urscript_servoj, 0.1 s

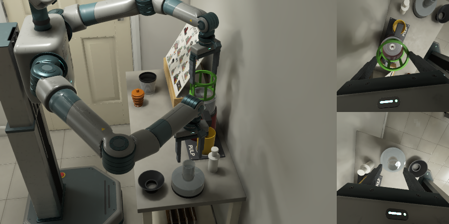R joints 76 59 -80 102 -97 90 -55, 587 -386 176, 0 0 -100, -99 -13 0, 78. L joints 104 -1 -100 56 -73 90 -7, 707 -64 340, 0 0 -100, -89 -46 0, 117. Torso joints 741. Base. Camera 354 -1388 1242, 11 77 -63, 99 -14 0
servoj([1.3282, 1.0267, -1.3877, 1.7860, -1.6997, 1.5714, -0.9557]) # right
rq_move(100) # right
servoj([1.8133, -0.0175, -1.7375, 0.9777, -1.2762, 1.5656, -0.1172]) # left
rq_move(22) # left
set_torso([0.741])
set_base([0.000, 0.000, 0.0000])

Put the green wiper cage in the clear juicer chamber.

servoj([1.8026, -0.0199, -1.7418, 0.9730, -1.2824, 1.5571, -0.1204]) # left
rq_move(42) # left
set_base([0.000, 0.000, 0.0002])
